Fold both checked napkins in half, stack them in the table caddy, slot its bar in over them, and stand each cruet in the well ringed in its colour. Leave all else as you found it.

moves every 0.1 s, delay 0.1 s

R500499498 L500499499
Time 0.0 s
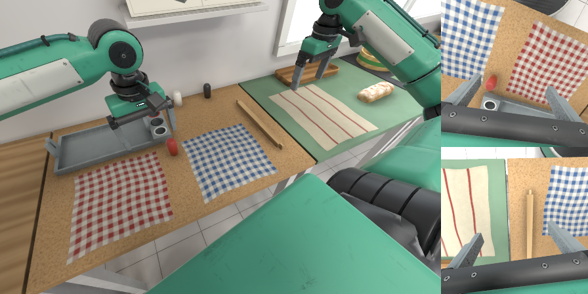C549 R569577384500600499417499444110e630560327 L455585335500600501418500443110e384540276 E465549

E510498
E536492
E568485
L499499498 E594479
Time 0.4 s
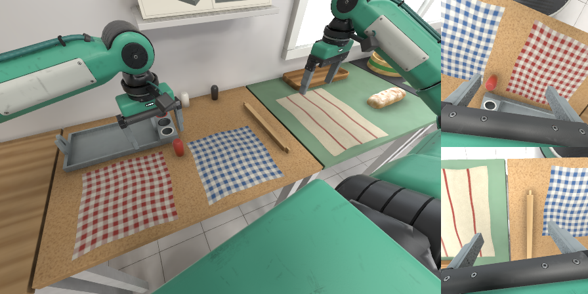C548 R580577378500600499413499450110e637561317 L463585338500600500414500449110e387541285 E469548

E602477
R499498499 E587480
E556487
hold
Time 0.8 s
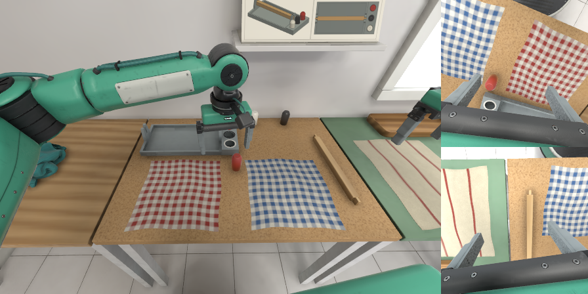C543 R630579335500600499401499487110e659562256 L507587343500600501401500486110e416542323 E492543

hold
hold
hold
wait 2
B501500499
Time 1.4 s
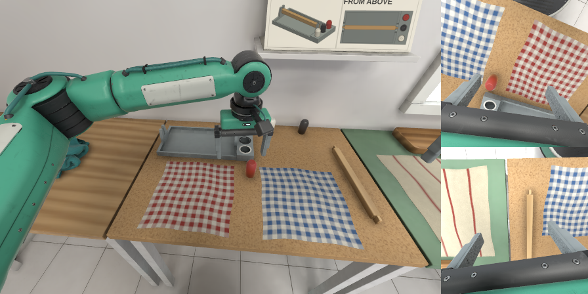C542 R637579327499600499400499493110e660563246 L513587342500600501400500492110e422543327 E495542

B510502490
B524504476
B537505462
B543505456
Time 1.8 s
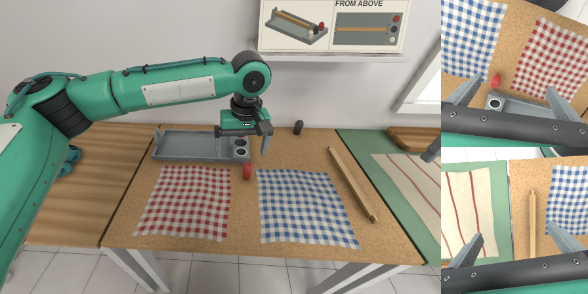C542 R637579327499600499400499493110e660563249 L513587343500600501400500492110e421543326 E495542

B542505458
B533505467
B518503481
hold
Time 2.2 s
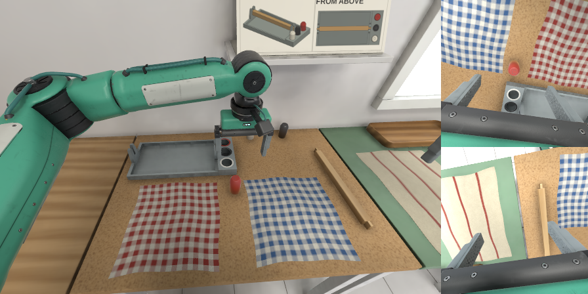C542 R637579326499600498400499493110e660563245 L514588341500600500400500492110e422543324 E495542

hold
hold
hold
hold
